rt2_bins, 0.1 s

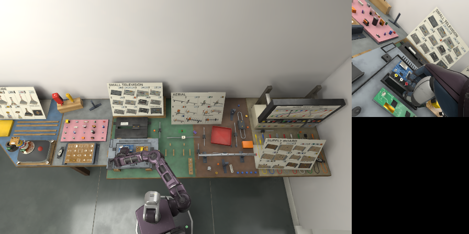R 552 99 860, -1 -5 -100, 94 -34 1, 12, tips 12 27 104, 20 52 104, 4 52 104, -8 36 47, -18 35 42. Base. Camera -11 -77 2472, 40 -16 -90, -34 -94 1

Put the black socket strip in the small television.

0 128 128 129 128 128 128 255 128 128 128 128 128 128 128 128 128 128 128 128 128 128 128 128 128 128
